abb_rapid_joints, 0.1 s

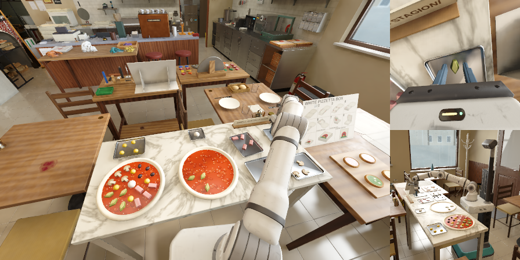R joints 36 68 41 0 71 -30, 666 -438 877, 0 -1 -100, -9 -100 1, 38. Torso joints 497. Base. Camera 7 142 1535, 74 -7 -67, -9 -100 0
MoveAbsJ [35.8,67.8,41.0,-0.4,71.0,-30.4], vmax, fine, tool0;
g_MoveTo 37.8;
Set_torso [497.5];
Set_base [0.0,0.0,0.0];

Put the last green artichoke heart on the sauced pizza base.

MoveAbsJ [35.8,67.8,41.0,-0.4,71.0,-30.6], vmax, fine, tool0;
Set_base [0.1,0.0,0.0];
